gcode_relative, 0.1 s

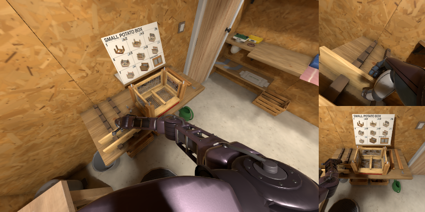R 468 190 76, -10 18 -98, 87 49 0, 40, tips 12 13 105, 18 66 105, 3 66 105, -11 66 102, -23 67 92. Base. Head -11 54. Camera 123 -15 754, 57 -11 -81, -20 -98 0

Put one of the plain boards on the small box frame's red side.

G91 G1 X0.0 Y0.0 Z0.0 A0.0 B0.0 C0.0 S29.9
M100 (thumb) -0.1 3.1 0.0
M100 (index) 0.0 -2.6 0.0
M100 (middle) 0.0 -2.5 0.0
M100 (ring) 0.0 -2.5 0.0
M100 (little) 0.0 -1.6 0.0
